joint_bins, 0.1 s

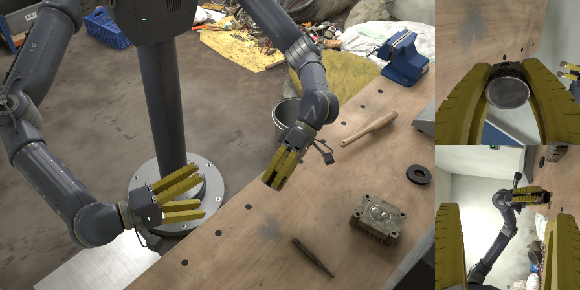R joints 74 43 -85 59 -24 76 -33, 745 -215 1114, 16 99 0, 0 0 -100, 110. L joints 55 20 -48 77 -118 68 39, 747 -11 994, 28 -78 -55, 25 -50 83, 39. Camera 1182 -435 1824, -57 34 -75, 51 86 0

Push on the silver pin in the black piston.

127 126 129 129 129 124 129 255 121 125 136 128 139 121 116 68
